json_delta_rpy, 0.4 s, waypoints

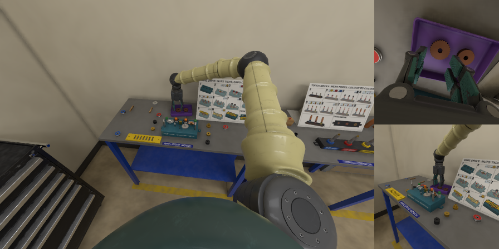R 846 -468 53, 0 0 -100, -58 -81 0, 49. Base. Head -35 45. Camera 116 -48 703, 58 -40 -71, -57 -82 0

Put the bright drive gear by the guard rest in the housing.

{"arm": {"position": {"x": 52.3, "y": 37.4, "z": 15.7}, "rotation": {"roll": -0.3, "pitch": 0.6, "yaw": -26.4}}}
